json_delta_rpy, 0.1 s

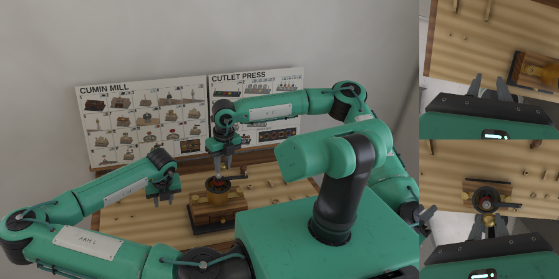R 528 62 254, 0 0 -100, 22 -98 0, 29. L 510 275 164, 25 1 -97, 1 -100 0, 35. Camera -290 343 932, 80 -23 -55, -27 -96 0

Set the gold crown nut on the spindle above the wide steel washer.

{"right": {"position": {"x": -0.1, "y": -0.1, "z": -5.2}, "grip": 0.00}}
